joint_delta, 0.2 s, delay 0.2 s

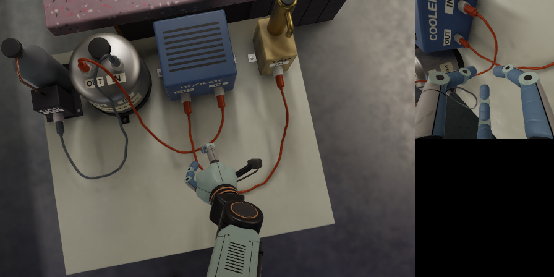R joints 23 20 123 93 24 78, 488 -119 141, 57 15 -81, -82 15 -55, 32, tips 0 -24 147, 21 12 146, -21 12 147. Torso joints 251. Base. Camera 419 -118 1096, 12 -2 -99, -17 -99 0

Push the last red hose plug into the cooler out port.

R505486497394497605500t500501499i500500500m500500500
